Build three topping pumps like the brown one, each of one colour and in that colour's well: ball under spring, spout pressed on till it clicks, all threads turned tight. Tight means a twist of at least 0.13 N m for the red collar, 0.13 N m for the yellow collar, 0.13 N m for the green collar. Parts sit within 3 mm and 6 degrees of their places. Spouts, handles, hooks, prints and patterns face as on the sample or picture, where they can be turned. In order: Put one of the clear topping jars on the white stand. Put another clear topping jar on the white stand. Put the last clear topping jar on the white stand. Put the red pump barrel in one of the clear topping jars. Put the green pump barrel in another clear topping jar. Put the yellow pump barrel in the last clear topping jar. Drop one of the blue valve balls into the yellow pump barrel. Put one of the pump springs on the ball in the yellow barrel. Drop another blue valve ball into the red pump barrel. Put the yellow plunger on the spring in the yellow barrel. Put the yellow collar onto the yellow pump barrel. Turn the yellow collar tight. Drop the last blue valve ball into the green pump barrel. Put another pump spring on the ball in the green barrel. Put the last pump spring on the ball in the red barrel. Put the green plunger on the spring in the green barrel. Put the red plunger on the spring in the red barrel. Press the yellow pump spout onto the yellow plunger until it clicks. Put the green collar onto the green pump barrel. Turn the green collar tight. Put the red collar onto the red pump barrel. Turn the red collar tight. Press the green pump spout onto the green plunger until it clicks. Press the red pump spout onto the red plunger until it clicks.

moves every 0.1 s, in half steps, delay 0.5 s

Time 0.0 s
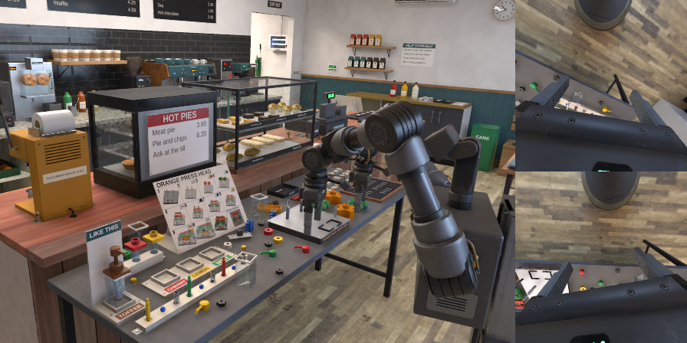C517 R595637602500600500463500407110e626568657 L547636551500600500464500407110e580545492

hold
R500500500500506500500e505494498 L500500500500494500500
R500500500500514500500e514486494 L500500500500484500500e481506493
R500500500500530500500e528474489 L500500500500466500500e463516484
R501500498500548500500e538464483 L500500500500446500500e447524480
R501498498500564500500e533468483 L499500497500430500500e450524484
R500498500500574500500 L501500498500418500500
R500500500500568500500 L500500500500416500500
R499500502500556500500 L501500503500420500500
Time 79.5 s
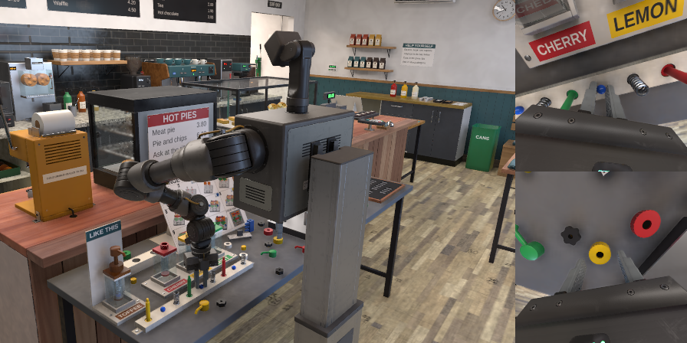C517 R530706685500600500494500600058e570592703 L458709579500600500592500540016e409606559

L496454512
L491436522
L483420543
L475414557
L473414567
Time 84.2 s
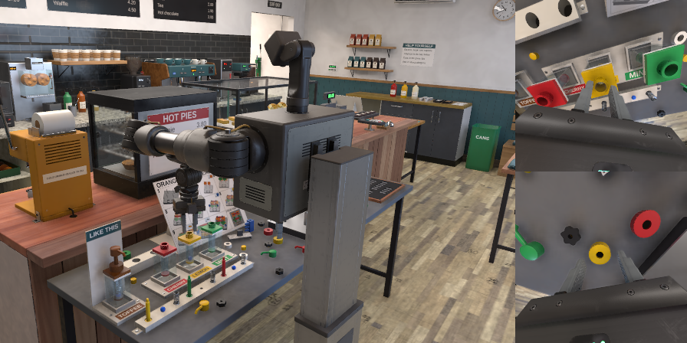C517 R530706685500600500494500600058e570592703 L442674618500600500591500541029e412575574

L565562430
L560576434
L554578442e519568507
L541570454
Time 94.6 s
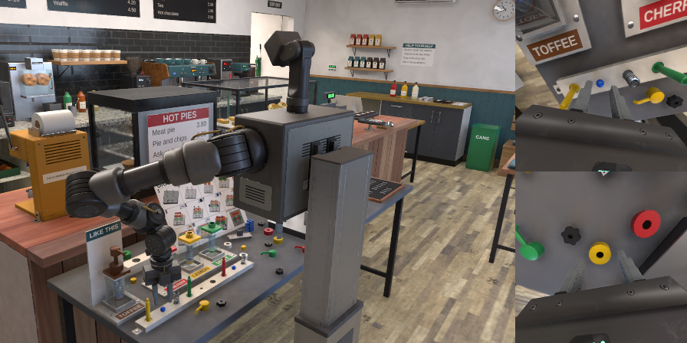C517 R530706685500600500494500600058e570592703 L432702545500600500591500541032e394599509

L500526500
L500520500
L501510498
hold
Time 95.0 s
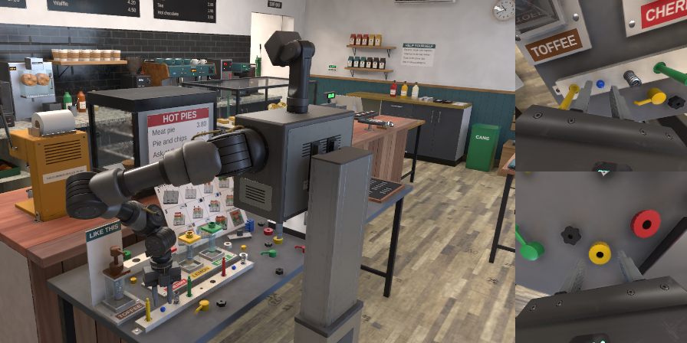C517 R530706685500600500494500600058e570592703 L432704545500600501591500541032e394600508

hold
L500500500500500500480
hold
hold
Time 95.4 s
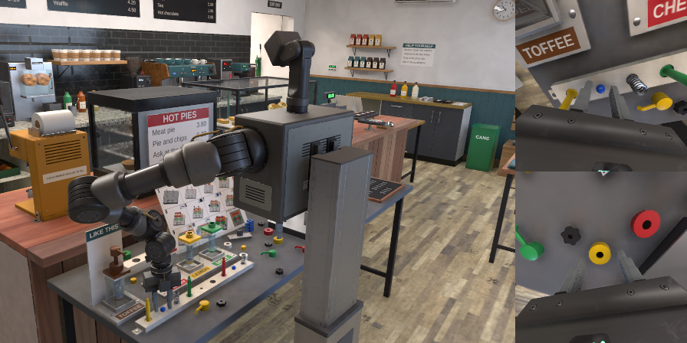C517 R530706685500600500494500600058e570592703 L432708545500600500591500541032e395603509

hold
L500496500
L499486502
L498472504
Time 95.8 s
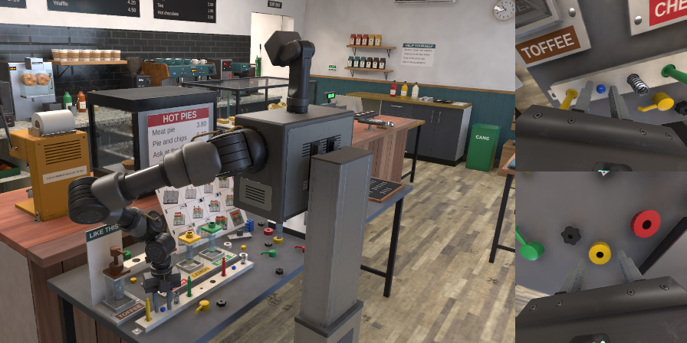C517 R530706685500600500494500600058e570592703 L432709545500600500591500541022e395603508

L496452516
L494434533
L492422556
L489418575
L488418586e491438583
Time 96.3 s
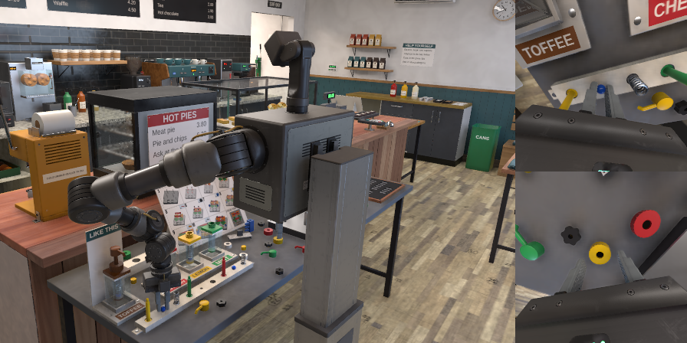C517 R530706685500600500494500600058e570592703 L432708545500600500591500541015e395602508

L487418588e495434580
L487418588e498428575
L487420588
L486428594
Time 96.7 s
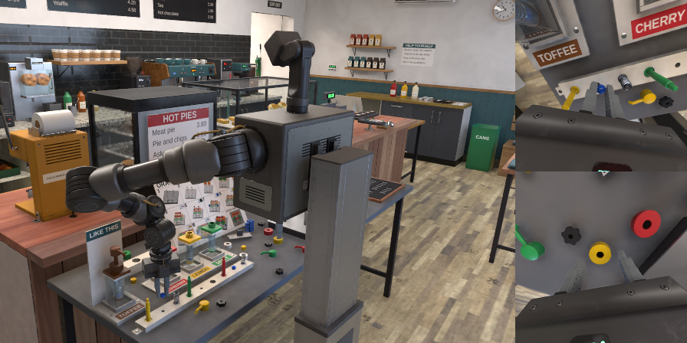C517 R530706685500600500494500600058e570592703 L431697550500600500591500541015e392595513

L484442597
L484462593
L487482579
L491500558
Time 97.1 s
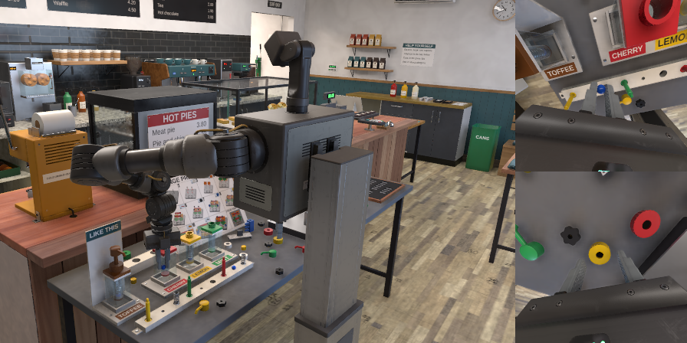C517 R530706685500600500494500600058e570592703 L428681567500600500591500541015e391583528

L495510536
L497514519
L498510508
L499508502
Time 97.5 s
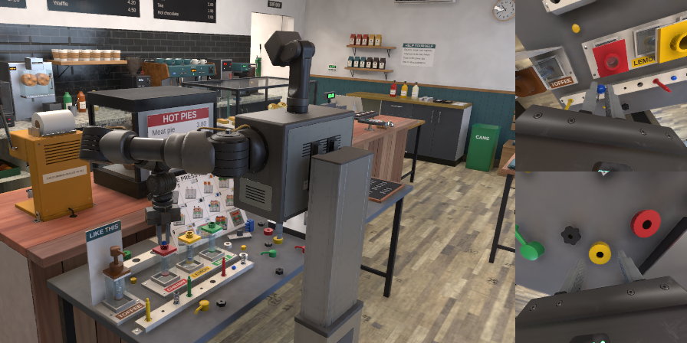C517 R531706685500600500494500600058e570592703 L425669585500600499591500541015e394574541

L500506500
hold
hold
hold
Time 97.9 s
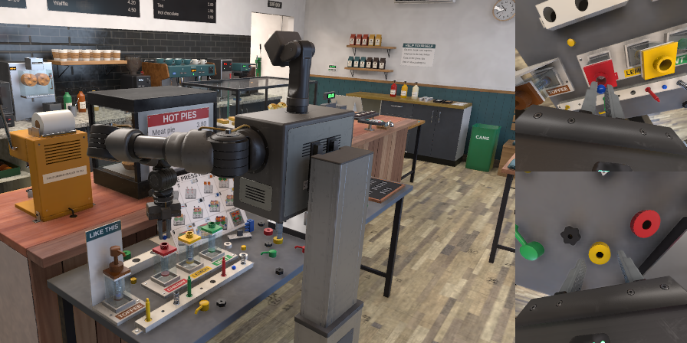C517 R530706685500600500494500600058e570592703 L424670594500600500591500541015e396574547

L498508499
L497514501
L497520501
L499516502
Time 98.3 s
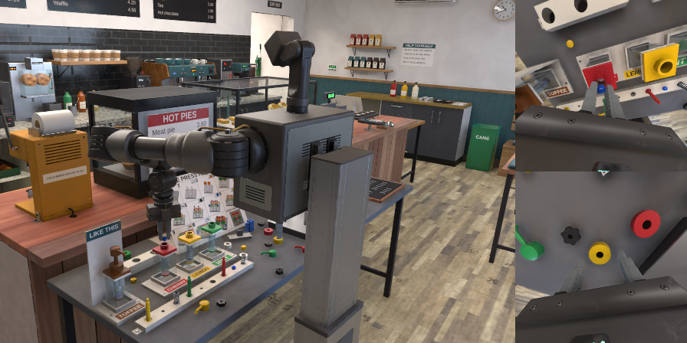C517 R530706685500600500494500600058e570592703 L424671594500600500591500541015e396575548

L500510500
L500504500502500501500
hold
hold
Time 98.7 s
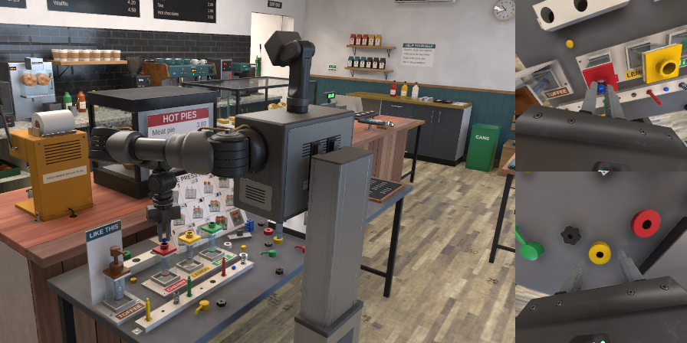C517 R531706685500600500494500600058e570592703 L424673594500600500591500541015e396576548

hold
L500500500500498500515
hold
hold
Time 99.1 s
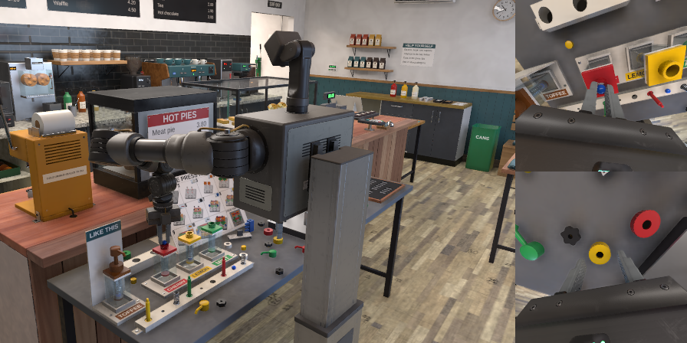C517 R530706685500600500494500600058e570592703 L424675594500600500591500541015e396578548

hold
hold
hold
hold
hold
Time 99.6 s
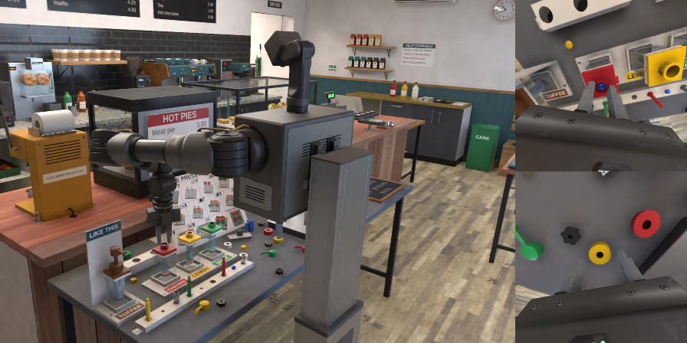C517 R530706685500600500494500600058e570592703 L424675594500600500591500542030e396578548

L499486497
L500474491500500500497
L499470470500502500500
L501478445500506500500
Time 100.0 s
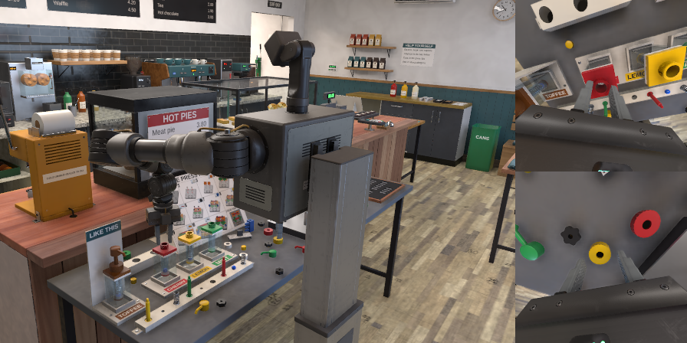C517 R530706685500600500494500600058e570592703 L424675594500600500591500542030e396578548

L499494414500510500500
L499506392498514499500e475496413
L498516380498514499500
L499520378500514500500
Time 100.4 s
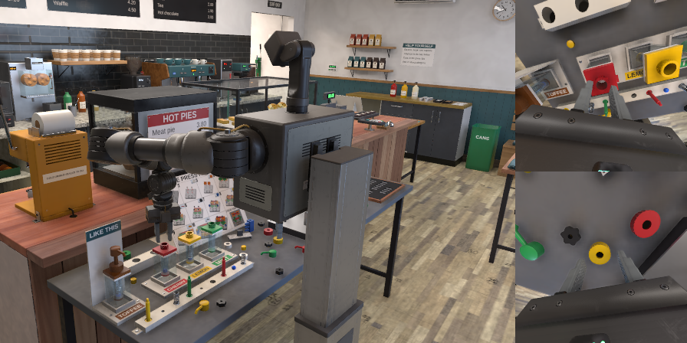C517 R530706685500600500494500600058e570592703 L424672593500600500591500542027e396576547

L501526379500514500500
L501526379500514500500
L500530381500514500500
L500536386500514500500
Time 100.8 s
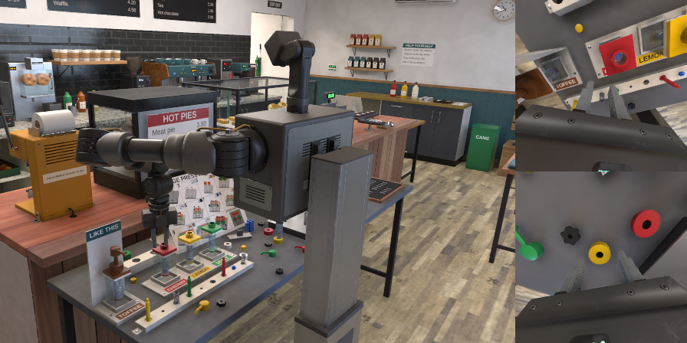C517 R530706685500600500494500600058e570592703 L423671577500600500594500535027e392575535

L500540403500514500500
L500540424498512499500
L499534453
L499528475e506510476
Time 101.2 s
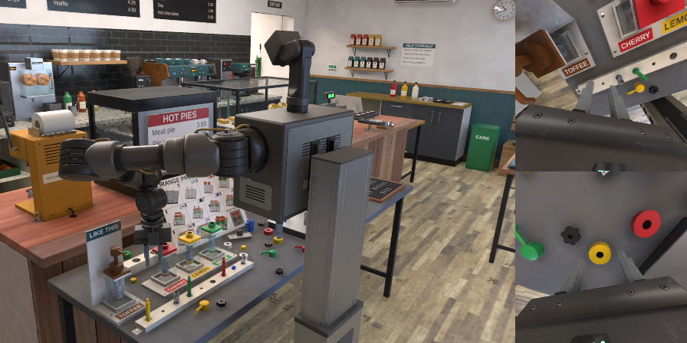C517 R530706685500600500494500600058e570592703 L423676553500600500596500526027e389578514

L499520488
L500514496500502500500
L501508498
L500504500
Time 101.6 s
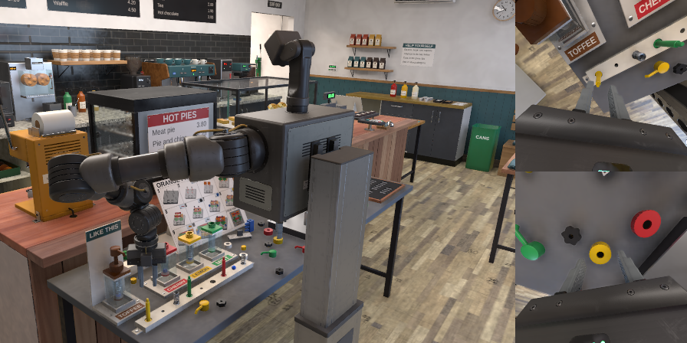C517 R530706685500600500494500600058e570592703 L423683536500600500598500518027e392583493

hold
hold
hold
L500512500
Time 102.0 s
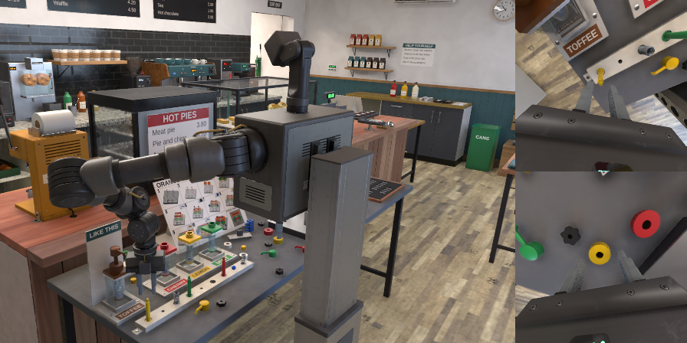C517 R530706685500600500494500600058e570592703 L423687533500600500599500517027e393585490

L501526498
L499538497
L498542499
L500540500502500501500
L500534500
